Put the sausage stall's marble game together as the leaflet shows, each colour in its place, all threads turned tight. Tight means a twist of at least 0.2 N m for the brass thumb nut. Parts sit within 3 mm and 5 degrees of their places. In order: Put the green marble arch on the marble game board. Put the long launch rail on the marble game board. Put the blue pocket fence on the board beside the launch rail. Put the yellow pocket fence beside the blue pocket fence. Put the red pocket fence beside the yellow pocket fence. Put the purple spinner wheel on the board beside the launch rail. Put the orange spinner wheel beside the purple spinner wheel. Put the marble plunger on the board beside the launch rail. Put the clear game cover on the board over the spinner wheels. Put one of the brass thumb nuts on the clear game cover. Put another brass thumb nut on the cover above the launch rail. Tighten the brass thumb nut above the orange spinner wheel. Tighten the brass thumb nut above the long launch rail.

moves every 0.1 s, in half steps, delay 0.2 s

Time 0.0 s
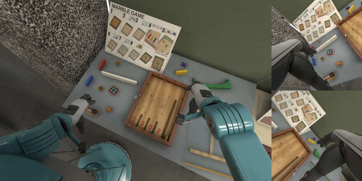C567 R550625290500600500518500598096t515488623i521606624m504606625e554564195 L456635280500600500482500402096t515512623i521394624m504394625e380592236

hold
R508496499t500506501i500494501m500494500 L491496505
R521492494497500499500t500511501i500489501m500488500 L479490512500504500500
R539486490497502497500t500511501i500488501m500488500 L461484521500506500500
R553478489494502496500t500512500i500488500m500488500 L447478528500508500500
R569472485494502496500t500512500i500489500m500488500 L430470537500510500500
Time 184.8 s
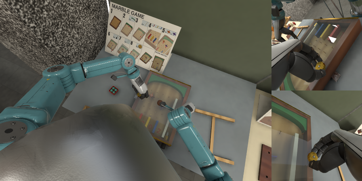C567 R562685296500600499585501553017t512531624i523564625m506562624e577647219 L507685323501600500428500569018t516470624i524436625m506437625e430622311

hold
hold
R500498504502496499500t504513496i499492498m500496498 L499500498500500500500t498488496i499507498m500505498
R498498505502488499500t500501500i500499500m500499500 L499500496500498500500t500499500i500501500m500501500
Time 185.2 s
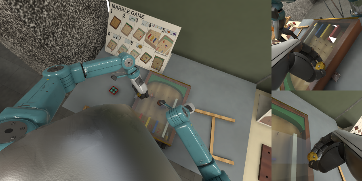C567 R562685296501600499587500550017t513531624i523564625m506562624e574648220 L507685323501600500428500569018t516470624i524436625m506437625e430622312

R498498505500458500500t500499500i500501500m500501500e543486484 L499498496500490500500t500501500i500499500m500499500
R497498503501428502500t500499500i500502500m500502500 L499498498500484500500t500501500i500498500m500498500
R497498503501406502500t500499500i500502500m500502500 L499500498500478500500t500501500i500497500m500497500
R498500501501394502500t500498500i500503500m500502500e598446466 L500500500500476500500t500502500i500497500m500497500
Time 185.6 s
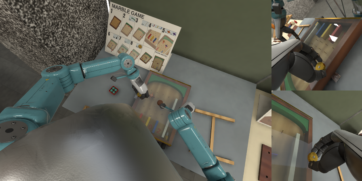C567 R562685296501600499574500567021t512528625i524565625m506563625e578647218 L507685322501600501424500565022t516472625i524435625m506436625e429622311

R500498500500390500500t500497500m500503500 L500498500500478500500t500502500i500497500m500497500
R502498499499390503500t500497499i500500499m500502499 L500498500500482500500m500499500
R502498499499390503500i500499500 L500500500499490498500t500502500m500499500
R502498499499392503500t501499500e563418532
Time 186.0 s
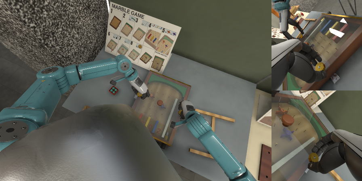C567 R562685297502600499518501598026t513526625i524568625m506566625e597637212 L507685322500600501416500554027t516474625i524432625m506433625e425623310

R503498501499400503500i500501501m500500501 Lm501499500
R506498504499408503500t502500500i500501500m500500501
R503498503499410503500
R501498502499408503500m500501500
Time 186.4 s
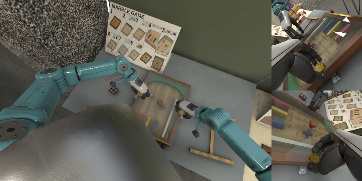C567 R562685296502600499438502578028t513524624i524568625m506568625e610621217 L507685322501600500413501550029t515475625i524431625m506431625e423623310

R499496503499408503500
R498496501499416503500
R498498501500432500500
R498500501500460500500
